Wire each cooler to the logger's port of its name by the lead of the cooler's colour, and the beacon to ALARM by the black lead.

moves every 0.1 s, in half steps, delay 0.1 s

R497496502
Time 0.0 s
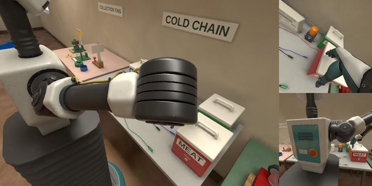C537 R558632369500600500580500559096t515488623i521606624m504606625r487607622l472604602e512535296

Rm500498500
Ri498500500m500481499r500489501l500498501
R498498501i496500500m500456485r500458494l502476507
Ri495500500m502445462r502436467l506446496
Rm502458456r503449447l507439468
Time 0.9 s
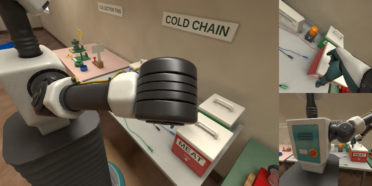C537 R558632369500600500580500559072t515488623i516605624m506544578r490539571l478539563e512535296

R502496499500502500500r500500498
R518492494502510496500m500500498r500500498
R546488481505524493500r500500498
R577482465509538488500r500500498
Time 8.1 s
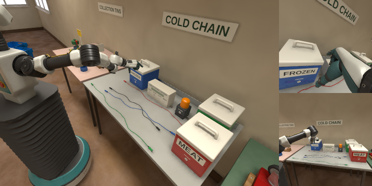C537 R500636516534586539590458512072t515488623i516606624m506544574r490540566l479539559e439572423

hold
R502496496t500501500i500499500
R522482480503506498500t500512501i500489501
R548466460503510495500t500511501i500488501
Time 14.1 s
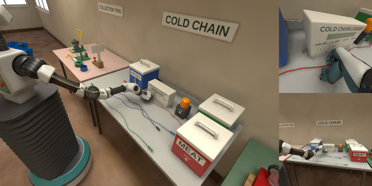C537 R525695490507592539600496492014t518526606i517568608m506543574r490540567l478539560e425643436

hold
Rt500505500i501495500
hold
Ri501495500
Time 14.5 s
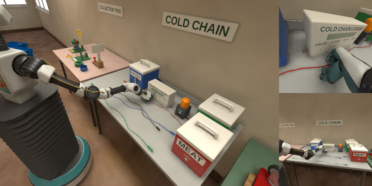C537 R525695490507592539600496492011t518528606i518565608m506543574r490540567l478539560e425643436

Ri500495500
Ri500495500
Rt499502501i500495500
Rt500503501i501495500
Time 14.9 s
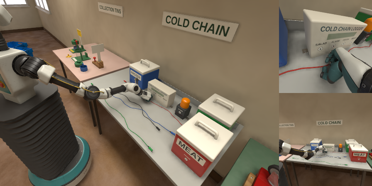C537 R526695490507592539600496492005t518531606i518560608m506543574r490540567l478539560e425643436

Rt500504501i501495500
Ri501495500
Rt499503500i500495500
Rt499503500i500495499
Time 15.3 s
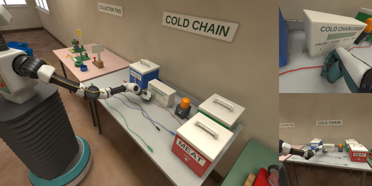C537 R525695490507592539600496492000t518535606i519554608m506543574r490540567l478539560e425643436

Rt499503500i500495499
Rt499503500i501495498
Rt499504500
Rt499502500
Rt499502499m500500499r500500499l500500499
Rt500504498i501495497m500500497r500500497l501500497
hold
R496496498m500500497r500500497l501501497
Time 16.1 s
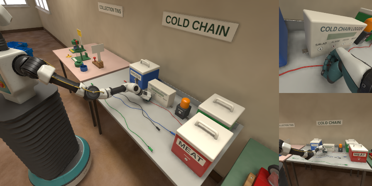C537 R526695490507592539600496492000t519537607i520550608m506543572r490540565l479539558e425643436

R496490498t499505498m500500497r500500497l501500497
R496484498m500500497r500500497l500500498
R497476500t499503498i500496497m500500497r500500497l500500498
R496462498t499504498m500500497r500501498l500501499
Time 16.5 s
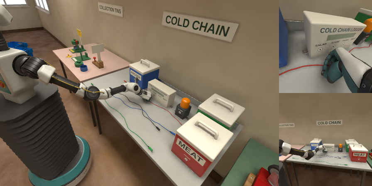C537 R525694490507592539600496492000t519537607i520550608m506543569r490540561l479539555e425643435

R496450498m500501498l500501499
R496446498
R496444498i501496497r500501499
R496450498
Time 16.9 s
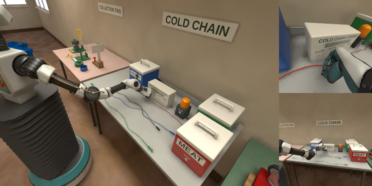C537 R525685490507592539600495492000t518537607i519550608m506544566r490541560l479540554e427642431

R496462498
R497476500
R497486500
Rm500500499
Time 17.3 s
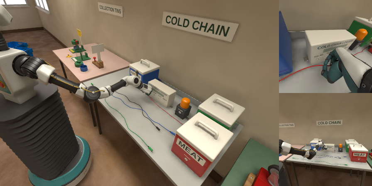C537 R525679490507592539600496492000t518537607i519550608m506544566r490542559l479540554e428639428

Ri501495497
R498494497r500501499l500501499
hold
hold
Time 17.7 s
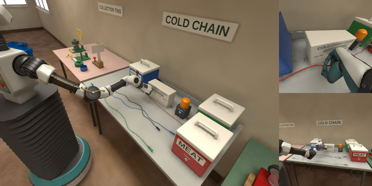C537 R525678490507592539600496492000t519537607i520550608m506544566r490542559l478541553e429639428

Rm500500499
R496490501499500498500t500505497r499500499
R489456509495496494500
R479414519491492489500
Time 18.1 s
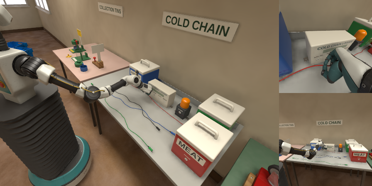C537 R525677490508592538600495492000t519537607i520550608m506544565r490542558l478541553e429639428

R463382531484484480500
R447370546477476470500
R439368555473472465500
R439366558474472464500
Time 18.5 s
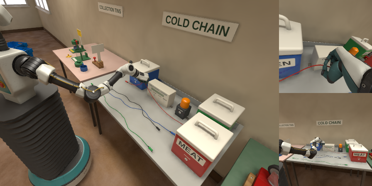C537 R518653498520594527597478507000t519537607i520550608m506544565r490542558l478541553e430637425

R442370558476472466500
R439372558478472466500
R433378563491474469500
R428386567505476473500
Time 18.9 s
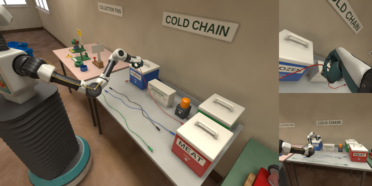C537 R506626510539591518585458531000t519537607i520550608m506544565r490542558l478541553e429638437

R425392569511478479500
R420392570514478479500
R420394570514478479500
R422392572516476478500
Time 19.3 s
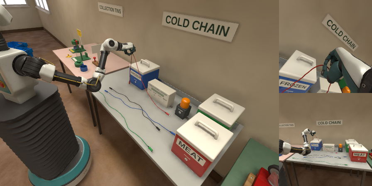C537 R491603526549581531571442540000t519537607i520550608m506544565r490542558l478541553e424638453

R422392572517476479500
R422392572517478479500
R423394570514478479500
R423394568514478479500
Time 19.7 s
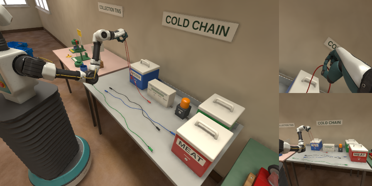C537 R475581543554569548553428543000t519537607i520550608m506544565r490542558l478541553e414634473

R422388556517484479500
R419382543521488478500
R418378529521494478500
R418376519522498480500
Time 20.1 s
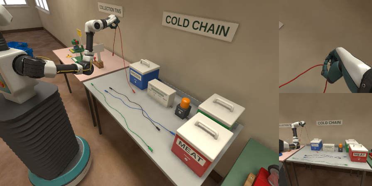C537 R460557555558553562536415539000t519537607i520550608m506544565r490542558l478541553e403625490

R418372516524500479500
R422380520522500480500
R433410545516500485500
R446448568509498493500
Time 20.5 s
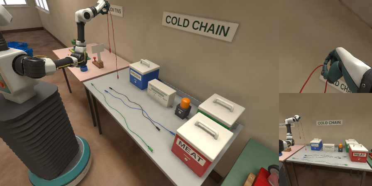C537 R444531560565534568523406525000t519537607i520550608m506544565r490542558l478541553e389612501

R471510563498498501500
R491554543492500509500
R500550520493500508500
R498516504
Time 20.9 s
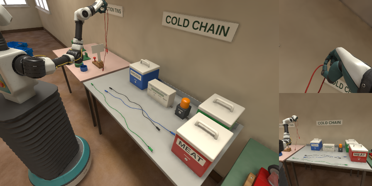C537 R439535572564537568525407527000t519537607i520550608m506544565r490542558l478541553e381609505

hold
hold
hold
hold
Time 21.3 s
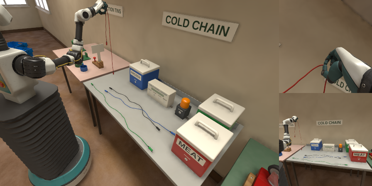C537 R439535572563537568525407527000t519537607i520550608m506544565r490542558l478541553e381611505

R497498500
hold
R496498498
hold
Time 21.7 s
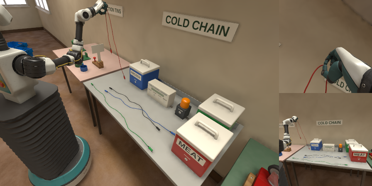C537 R439536572563537568526407527000t519537607i520550608m506544565r490542558l478541553e381611505

hold
hold
hold
hold
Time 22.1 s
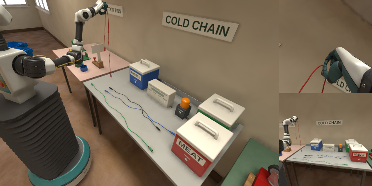C537 R439536572563537568526407527000t519537607i520550608m506544565r490542558l478541553e381611505

hold
hold
hold
hold
